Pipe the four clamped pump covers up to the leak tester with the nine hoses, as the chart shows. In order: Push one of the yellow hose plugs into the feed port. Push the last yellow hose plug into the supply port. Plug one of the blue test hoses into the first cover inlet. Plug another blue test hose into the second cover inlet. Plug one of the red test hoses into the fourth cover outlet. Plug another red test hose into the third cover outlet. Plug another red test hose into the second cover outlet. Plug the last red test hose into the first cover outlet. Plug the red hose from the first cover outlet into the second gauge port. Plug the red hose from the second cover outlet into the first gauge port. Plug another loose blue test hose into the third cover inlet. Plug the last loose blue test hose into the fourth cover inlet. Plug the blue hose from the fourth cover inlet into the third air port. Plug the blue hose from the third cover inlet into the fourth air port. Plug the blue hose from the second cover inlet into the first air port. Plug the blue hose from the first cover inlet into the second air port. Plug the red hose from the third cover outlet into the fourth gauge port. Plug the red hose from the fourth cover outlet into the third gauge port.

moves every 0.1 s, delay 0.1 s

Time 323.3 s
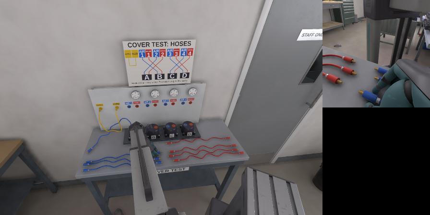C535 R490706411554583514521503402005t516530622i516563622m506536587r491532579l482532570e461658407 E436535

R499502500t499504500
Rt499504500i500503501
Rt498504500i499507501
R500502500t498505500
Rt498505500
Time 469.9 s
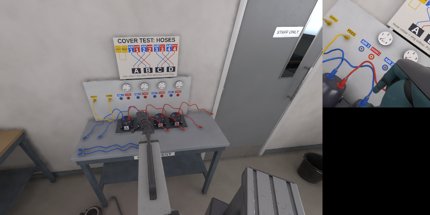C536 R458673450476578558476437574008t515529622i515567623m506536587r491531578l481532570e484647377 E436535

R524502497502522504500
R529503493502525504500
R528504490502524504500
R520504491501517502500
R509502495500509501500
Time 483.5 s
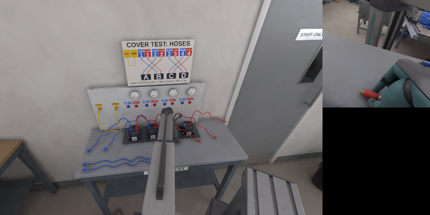C535 R530704437538593506492509401000t514539622i516563622m507533571r492529565l483531557e508652438 E436535

hold
Rl502500504
Rl502500504
hold
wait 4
R499494500
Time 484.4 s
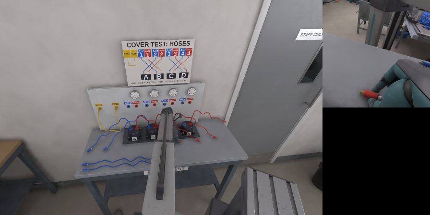C535 R530704437538593506492509401000t514539622i516563622m507533570r492528565l482530561e508652438 E436535

R499488500
R499485500
R499485500
R499489499
hold
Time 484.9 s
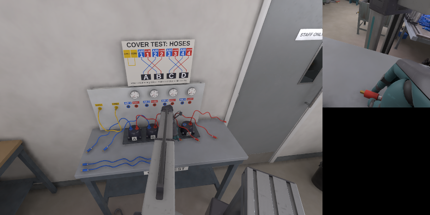C535 R530698437537593506492509401000t514539622i516563622m507533570r492528565l482530561e508647438 E436535

hold
hold
R499500500
hold
hold
R498489500502499500500
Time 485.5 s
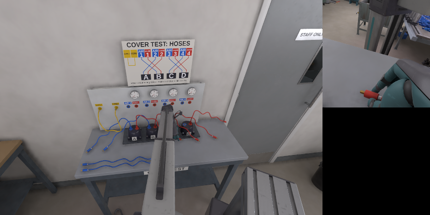C535 R530698437538593506492509401000t514539622i516563622m507533570r492528565l482530561e508646438 E436535

R496477500505496501500
R492466499509491502500
R489461499511487503500
R487457499513483503500
R486457500514481503500
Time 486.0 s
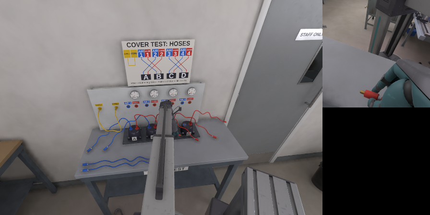C535 R527686438533592520503520402000t514539622i516563622m507533570r492528565l482530562e504633430 E436535

R484457500514480502500
R484457500514480501500
R485457500513480500500
R485458501513480499500
R485458502513480498500
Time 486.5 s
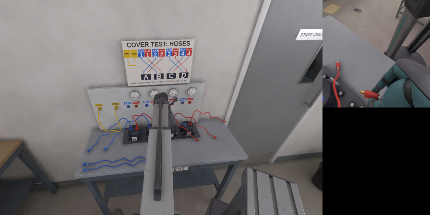C535 R519663439517584551535544417000t514539622i516563622m507533570r492528565l482530562e497611411 E436535

R485457501513480498500
R485457501513480497500
R484459503513480495500
R481466506512479494500
R477476510509479493500
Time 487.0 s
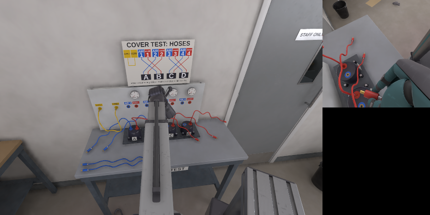C535 R512642441499571570560556444000t514539622i516563622m507533570r492528565l482530562e492596393 E436535

R472494517505478492500
R467511523502478492500
R466520526501478491500
R468522526500479491500
R475522525500482492500
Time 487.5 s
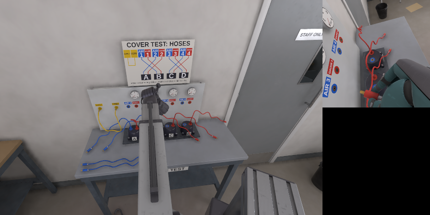C535 R496638451478565573585550482000t514539622i516563622m507533570r492528565l482530562e484599392 E436535

R483521524500485493500
R491520524500488494500
R495519524499490494500
R496518521499491495500
R497514517500493496500
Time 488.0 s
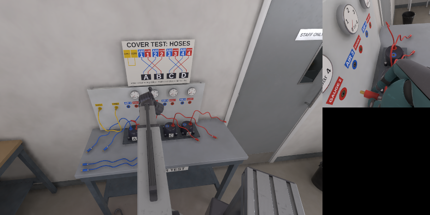C535 R488649463468569565592538505000t514539622i516563622m507533570r492528565l482530562e480608402 E436535

R498508510500496497500
hold
hold
hold
hold
R498500504501499500500
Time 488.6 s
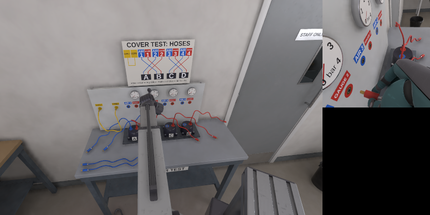C535 R487653468467571562593534512000t514539622i516563622m507533570r492528565l482530562e480612406 E436535

R497500509501498500500
R496500512501497500500
R496501511500497500500
R497501509500498500500
R498500508
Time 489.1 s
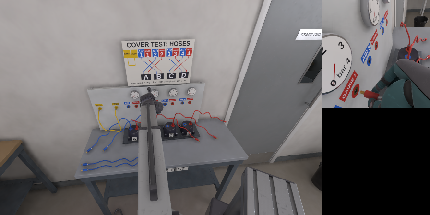C535 R486653472464570562593534515000t514539622i516563622m507533570r492528565l482530562e481612409 E436535

R498499507
R498500505
hold
R498500501
hold
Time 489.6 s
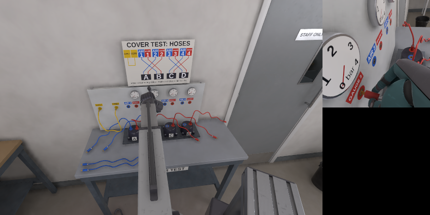C535 R486653475464570562593534516000t513540622i516563622m507533570r492528565l482530562e481612412 E436535

hold
hold
R498500503
R498500504
R498500504
hold
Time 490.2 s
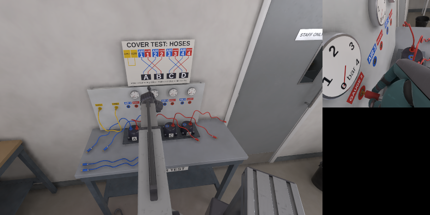C535 R486653475464570562593534516000t512540621i516563622m507533570r492528565l482530562e481612413 E436535

hold
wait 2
R497500504
R497500505
R497500506501499500500
R497500507
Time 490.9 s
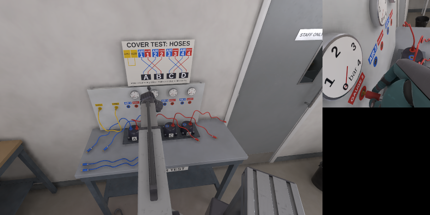C535 R486653476464570561593534516000t512540621i516563622m507533570r492528565l482530562e480612414 E436535

hold
R497500503500500500500
hold
hold
hold
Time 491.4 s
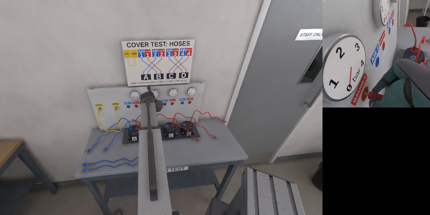C535 R486653477464570562593534516000t512541621i516564622m507533570r492528565l482530562e480612414 E436535

hold
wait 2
R498501502
R498502502
R497502503
R497501505
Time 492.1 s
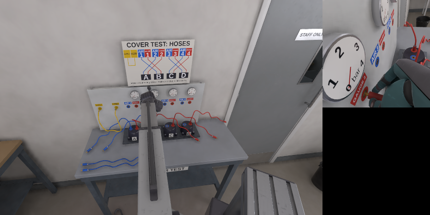C535 R486653477464570562593534516000t512541621i516564622m507533570r492528565l482530562e480613414 E436535

R497501506
R497501506
hold
hold
hold
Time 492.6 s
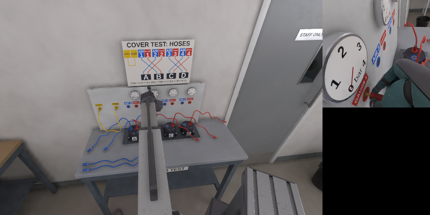C535 R486653478464570562593534516000t511541621i516564622m507533570r492528565l482530562e480613415 E436535

Rt503507498i501492499r500500499l500500501
R497501503t500501500i499500500r500499500l500500499
R498501502t500499500i500501500r499500500l501500500
R498501500t500499500r499500500l501500500
Rt500499500r500501500l500500501
R499499498t500498500i500501500
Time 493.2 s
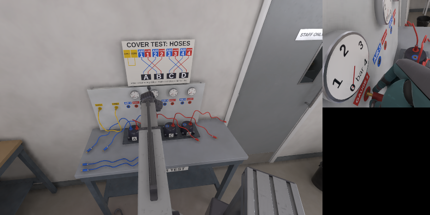C535 R485653478463570562593534516000t511539621i516566623m507533570r492528565l481529561e480613415 E436535

R500497498t500495500i500504500l501500500
R501494497t500496500
R503489496t501497500i500503500m500500501l500500501
R505484495t503494500m500502505r499501506l500501504
R506483495t503493501m500501510r499501507l501501505
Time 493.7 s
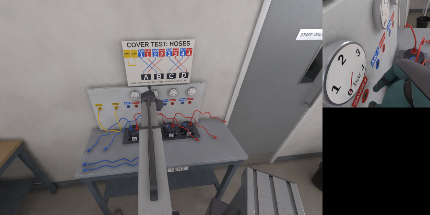C535 R486651477463570562593534516001t511535621i516569623m507533570r492529565l481529562e481611414 E436535

R505485495t503494500i500499500m500500509r499501505
R503490497t502497500m500502509r500501503l501501504
R500496499i499498500r500501503
Rm500503505
Rm500501504r499501503l501501502
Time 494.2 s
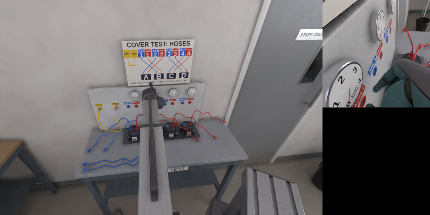C535 R489645475463570562593534516008t515529622i515568623m507535583r492531574l481530568e483606412 E436535

Ri500499500r499501503l501501502
hold
Rr500500502l501501501
Rl501501501
Rt507498501i506501501m499499506r500499507l502498504
Rm499507512r499504512l502499505
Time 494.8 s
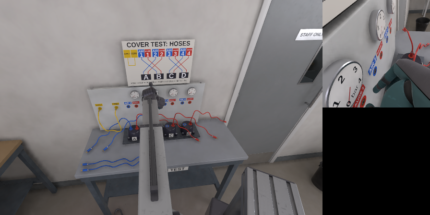C535 R489645475463570562593534517008t515529622i515567623m507536587r491531578l482532570e483606412 E436535

Rm498512515r498510515l497508513
Rm499514515r498512515l497509513
Rm498516513r498514514l497510513
Rm499516511r499515513l499507509
Rm500514509r499516511l499506507
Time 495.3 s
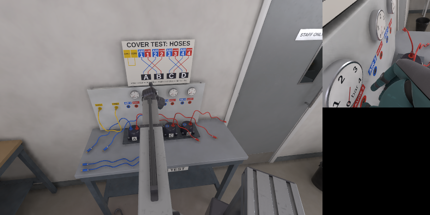C535 R489645475463570562593534517019t522527623i521568623m504553608r489545600l479540587e483606412 E436535

Rm500510507r500513509l499506506
Rm500507506r500510507l500505505
Rm500506505r500507506l500504505
Rm500506505r499506505l500503504
Rm500506504r499506504l499504504
